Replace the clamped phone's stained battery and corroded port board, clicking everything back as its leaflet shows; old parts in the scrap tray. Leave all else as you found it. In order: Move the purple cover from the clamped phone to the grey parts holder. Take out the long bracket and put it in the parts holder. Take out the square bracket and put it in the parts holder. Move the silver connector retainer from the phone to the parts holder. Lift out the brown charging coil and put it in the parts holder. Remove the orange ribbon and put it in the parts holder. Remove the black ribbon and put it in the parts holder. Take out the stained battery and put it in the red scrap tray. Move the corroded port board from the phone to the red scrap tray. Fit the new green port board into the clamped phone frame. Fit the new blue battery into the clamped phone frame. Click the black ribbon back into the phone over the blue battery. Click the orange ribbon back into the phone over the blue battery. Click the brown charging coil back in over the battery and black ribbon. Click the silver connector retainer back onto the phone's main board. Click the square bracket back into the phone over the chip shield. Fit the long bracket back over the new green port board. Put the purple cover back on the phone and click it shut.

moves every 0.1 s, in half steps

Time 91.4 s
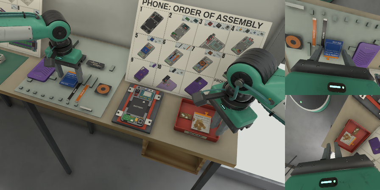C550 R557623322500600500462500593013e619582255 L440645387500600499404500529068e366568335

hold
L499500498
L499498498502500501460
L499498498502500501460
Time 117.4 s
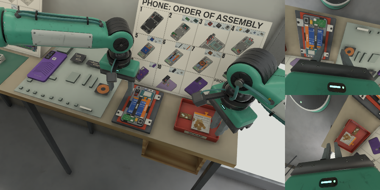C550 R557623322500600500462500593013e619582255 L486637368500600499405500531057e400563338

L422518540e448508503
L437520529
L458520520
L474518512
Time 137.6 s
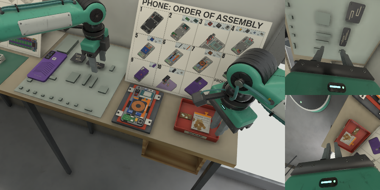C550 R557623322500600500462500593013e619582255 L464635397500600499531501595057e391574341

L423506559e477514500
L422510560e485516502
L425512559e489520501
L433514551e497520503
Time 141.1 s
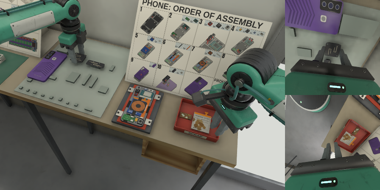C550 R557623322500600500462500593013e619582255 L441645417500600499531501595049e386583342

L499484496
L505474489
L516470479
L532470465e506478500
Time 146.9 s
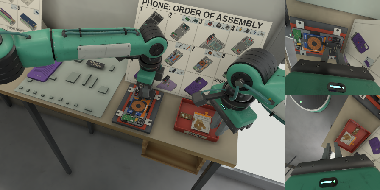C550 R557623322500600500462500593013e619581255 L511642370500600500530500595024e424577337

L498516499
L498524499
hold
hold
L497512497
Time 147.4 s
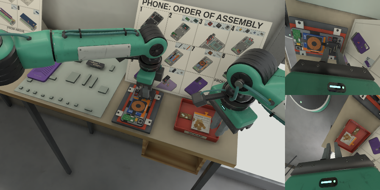C550 R557623322500600500462500593013e619581255 L511642370500600500530500595024e425578337

L497502497
L497492497
L496484499
L492472500500496500500e501480496
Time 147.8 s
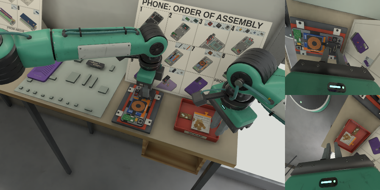C550 R557623323500600499462501593013e619581255 L511641370500600499530501595024e424577337

L484470500500490500500e494478498
L474474506500482500500
L464478511500474500540
L456484518500466500540
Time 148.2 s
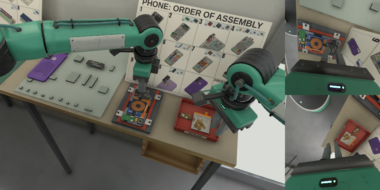C550 R557623322500600500462500593013e619582255 L506636372500600499517501598032e420573338

L451488520500464500540
L451492522500462500528
L451494522500462500500
L452496525502462501500e470490503
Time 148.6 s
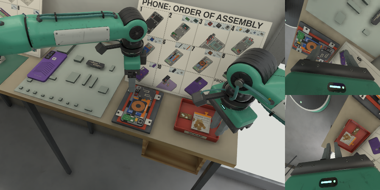C550 R557623322500600500462500593013e619582255 L496634377500600499489501599082e411572339

L452498527502462501500
L454498527500464500500
L453500529498462499500
L453502529500462500500
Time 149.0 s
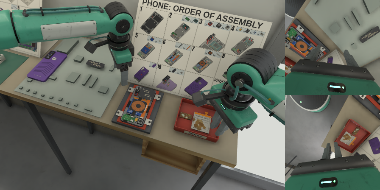C550 R557623322500600500462500593013e619582255 L486634384500600500461500592082e404570340

L455502530500464500500
L455502530500462500500e483500502
L455502532500462500500e484498500
L456502534502462501500
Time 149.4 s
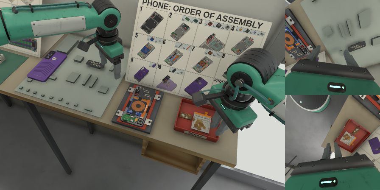C550 R557623322500600500462500593013e619582255 L476635391500600499436500577082e399570340

L458504533502462501500
L458508533500462500500
L460508535500464500500
L459508537500462500500
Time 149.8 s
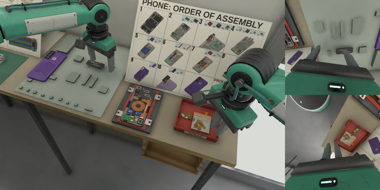C550 R557623322500600500462500593013e619582255 L468637399500600500417500556082e395572340

L462508536502464501500e501508502
L468510529502468501500e503510503
L476512523501474498500e503512503
L481514518501482498500
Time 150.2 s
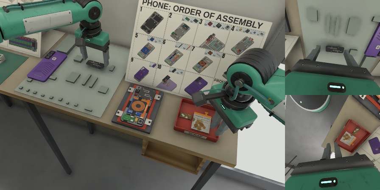C550 R557623322500600500462500593013e619582255 L461640406500600500406500534082e395574341

L486512513
L493508504500498500500
L498504499
L499500498
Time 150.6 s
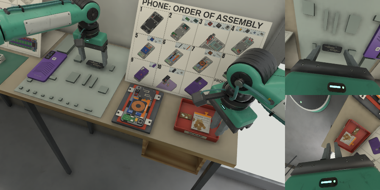C550 R557623322500600500462500593013e619582255 L459642408500600500405500530082e395575341

hold
hold
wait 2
L500506500
L500512500502500501500
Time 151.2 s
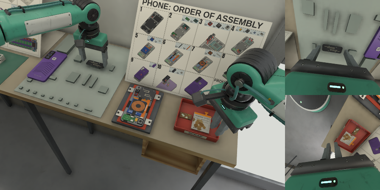C550 R557623322500600500462500593013e619582255 L460643408500600500405500530082e395576341

L500512500
L498508499
L497506497
hold
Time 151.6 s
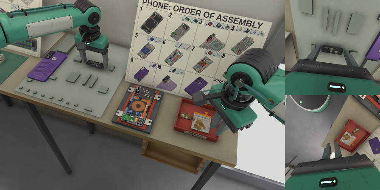C550 R557623322500600500462500593013e619582255 L460645408500600500405499530082e395577341

L499500498
hold
L499498498500500500460
L497498497500500500460
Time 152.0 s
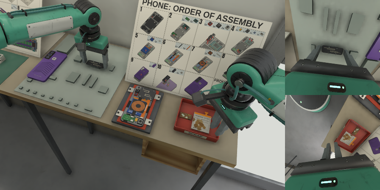C550 R557623322500600500462500593013e619582255 L460645408499600500405499530073e395577341

L497498497500500500460
L498498499500500500490
L498498499500500500490
L499498498500500500490
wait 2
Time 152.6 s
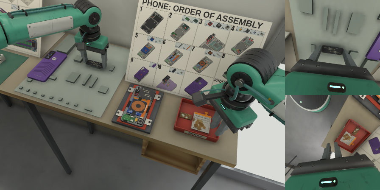C550 R557623322500600500462500593013e619582255 L460645408499600500405499530073e396577341

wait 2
L499490498
L499482496
L504476486
L511474472
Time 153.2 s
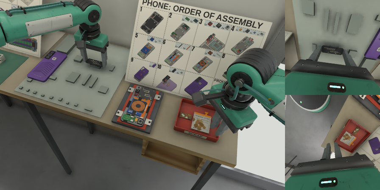C550 R557623322500600500462500593013e619582255 L460643407499600500405499530073e395575341

L524472455e497476495
L536474439e500472494
L544480425e502474494
L548484417498498499500e503478495
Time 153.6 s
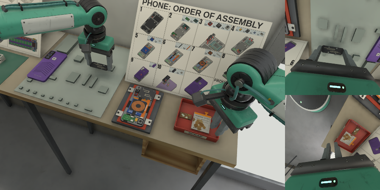C550 R557623322500600500462500593013e619582255 L468638395499600501405499530073e394569340

L549488414e507484496
L549490414e512482495
L549492414e518482494
L549494414e524486496
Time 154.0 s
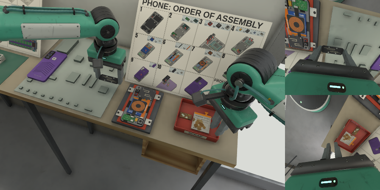C550 R557623322500600500462501593013e619582255 L479636377499600500404499529073e396564339

L551498414e528492497
L549500416499500498500e532488496
L549502414
L548504417
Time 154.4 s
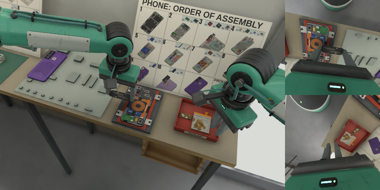C550 R557623322500600500462500593013e619582255 L490636358500600500404500529073e402561337

L544508425
L534510439
L522510456498498499500
L513510472
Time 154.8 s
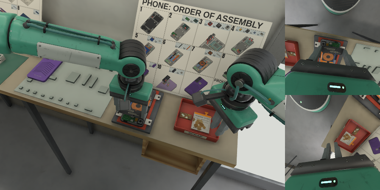C550 R557623322500600500462500593013e619582255 L499638345500600499404500529073e408561337

L506508485
hold
L499500498
hold
hold
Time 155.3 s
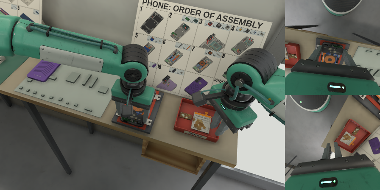C550 R557623322500600500462500593013e619582255 L500639344500600499404500529073e409562337

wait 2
L498504499502504501500
L500510500502506501500e509500498
L500510500e508504500
L498506499e504506501
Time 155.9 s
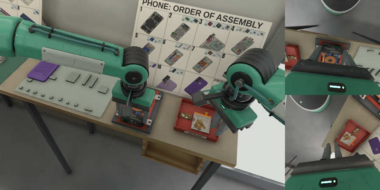C550 R557623322500600500462500593013e619582255 L500641344500600500405500531073e410562337

L499506498
L499504498
L499506498
L499510498
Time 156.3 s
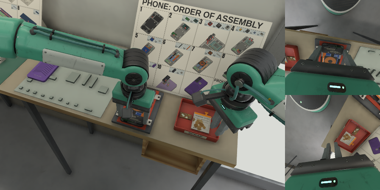C550 R557623322500600500462500593013e619582255 L500642344500600500405500531073e410562337

L499516498
L499520498
L499522498
hold
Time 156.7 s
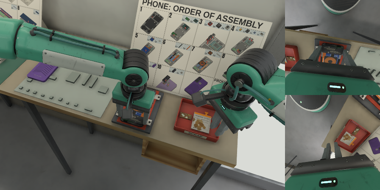C550 R557623322500600500462500593013e619582255 L500643344500600500405499531073e411563337

hold
L499512498
L499504498
L499502498
L499500498501500498510
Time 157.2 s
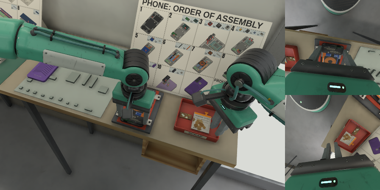C550 R557623323500600500462501593013e619582255 L500643344499600500405499531073e411563337

L499498498501500498506
hold
hold
hold
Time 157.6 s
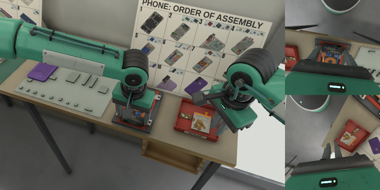C550 R557623322500600500462500593013e619582255 L500643344500600500405500531079e410563337

L499490498
L496482501
L483476508
L469476517
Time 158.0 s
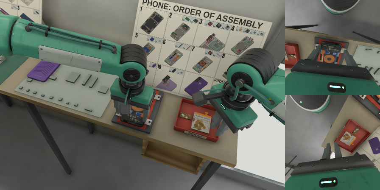C550 R557623322500600500462500593013e619582255 L498639345500600500405500531079e409561337

L450480533e460490502
L435484543500500500512
L422488554
L415492558
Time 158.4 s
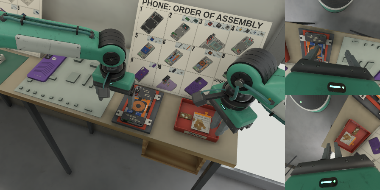C550 R557623322500600500462500593013e619581255 L483636356500600500405500531091e396560337

L412496560e432506499
L412498560e437504496
L412498560e439510497
L412500560499500502500e441514495
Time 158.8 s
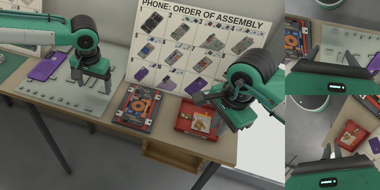C550 R557623322500600500462500593013e619582255 L464636369500600500405500531091e381561337

L412502560e448514495
L412502562e450514493
L412504560e453516492
L412506560500498500500e458518493
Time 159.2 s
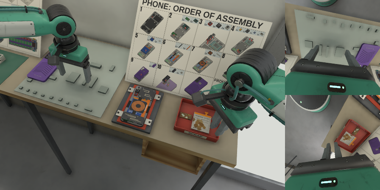C550 R557623322500600500462500593013e619582255 L445637383500600499405500531091e369564335

L412506560e462520494
L412508562e467518493
L412510562
L415510558
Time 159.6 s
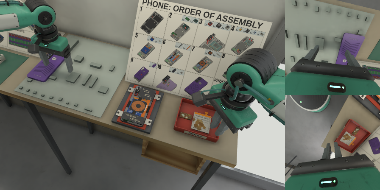C550 R557623322500600500462500593013e619582255 L426640397500600499405500530091e361568333

L425514551
L438514540
L458512528
L473512518e503508503
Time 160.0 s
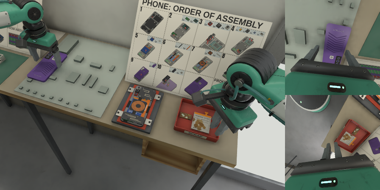C550 R557623322500600500462500593013e619582255 L415643405500600499405500530091e357573333

L485508509
L493502502
hold
L499500498
hold
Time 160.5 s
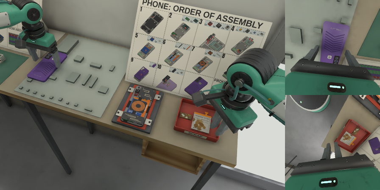C550 R557623322500600500462500593013e619582255 L413644406500600499405500530091e357573333

hold
hold
L501504498
L500512500
L500514500
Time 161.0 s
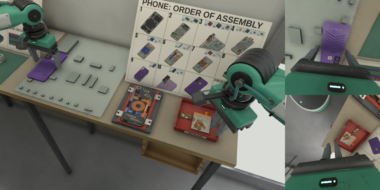C550 R557623322500600500462500593013e619582255 L414646406500600499405500530091e358574334

L498510499
L499504498
L499502498
L499500498500500500460
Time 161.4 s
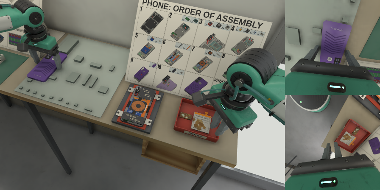C550 R557623322500600500462500593013e619582255 L414647406500600499405500530091e358575334

L499500498500500500460
L499500498500500500460
L499500498500500500490
L499500498500500500490
L499500498500500500490
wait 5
L498492499
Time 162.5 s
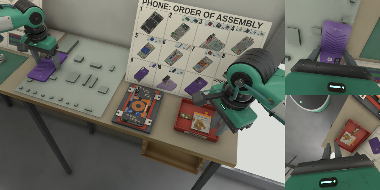C550 R557623322500600500462500593013e619582255 L414647406500600499405500530077e358575334

L499484498
L511476490
L525472482
L546472473e520480503
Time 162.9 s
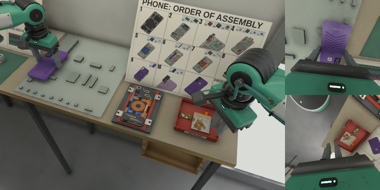C550 R557623322500600500462501593013e619582255 L417643404500600499405500530077e358573334

L563476465e529480508
L577482458e533486509
L586484454e541486511
L587486450e545488512
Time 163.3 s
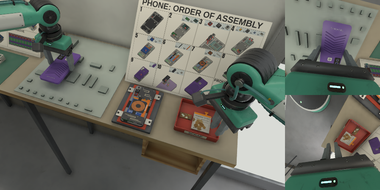C550 R557623322500600500462500593013e619582255 L433639396499600499405500530077e365568335

L590488449e547488510
L589490451e553492512
L589490451501498498500e555490510
L589492453
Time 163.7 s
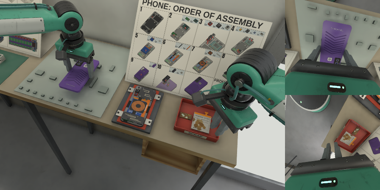C550 R557623322500600500462501593013e619582255 L453637386499600499404500530077e376565337

L589494451
L590496449
L589496451e571496506
L589498451e574496503
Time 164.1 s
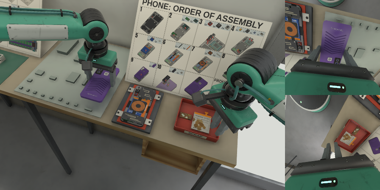C550 R557623322500600500462501593013e619582255 L473636375500600499404500529077e390564339

L589500451e576500501
L587502450e577504499
L585502452e578504495
L577506458
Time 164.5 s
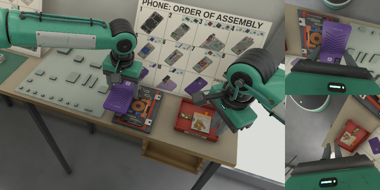C550 R557623322500600500462501593013e619582255 L493637365500600499404500529077e406564338

L563508465
L544508474
L527508482501498498500
L511506490
